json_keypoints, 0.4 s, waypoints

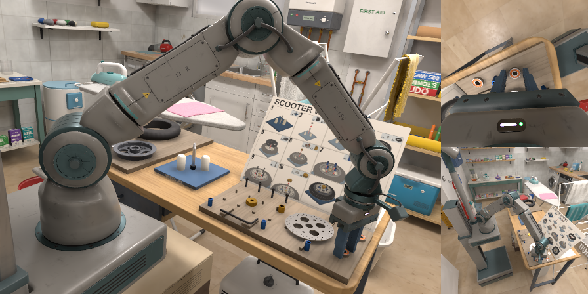R 400 -453 31, -1 0 -100, -91 43 1, 36. Base. Camera -304 -491 482, 82 45 -35, 51 -85 10
{"arm": {"points": [401.0, -453.7, 150.5, 425.4, -465.1, 30.3, 375.0, -441.5, 30.8]}, "base": [0.0, 0.0, 0.000]}

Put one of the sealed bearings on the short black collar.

{"arm": {"points": [400.7, -453.5, 150.5, 409.1, -457.5, 30.5, 390.9, -449.0, 30.6]}}
